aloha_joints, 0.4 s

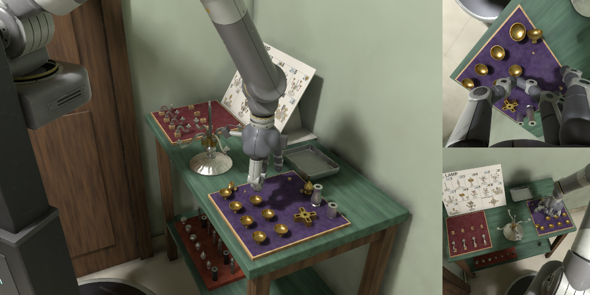R joints 80 55 20 103 -45 33 -49, 299 -476 90, 0 0 -100, 100 10 0, 0, tips 0 -10 175, 30 95 176, 0 8 178, -30 95 176. Torso joints 918. Base. Camera -516 -772 712, 77 38 -51, 44 -90 -1
[1.391, 0.961, 0.355, 1.791, -0.783, 0.583, -0.857, 0.00, 0.000, -0.010, 0.175, 0.030, 0.095, 0.176, 0.000, 0.008, 0.178, -0.030, 0.095, 0.176, 0.918, 0.000, 0.000, 0.000]

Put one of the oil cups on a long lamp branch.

[1.390, 0.962, 0.354, 1.791, -0.783, 0.582, -0.856, 0.52, 0.000, -0.062, 0.183, 0.030, 0.091, 0.177, 0.000, 0.060, 0.184, -0.030, 0.114, 0.165, 0.918, 0.000, 0.000, 0.000]
